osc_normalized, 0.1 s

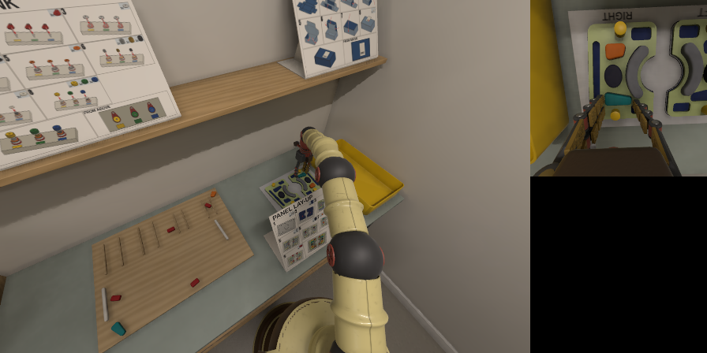R 832 142 38, -1 0 -100, -70 71 0, 58. Base. Camera 58 209 904, 62 12 -77, 19 -98 0

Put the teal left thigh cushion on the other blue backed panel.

[0.000, -0.001, 0.020, 0.000, 0.000, 0.000, 0.13, 0.000, 0.000, 0.000]
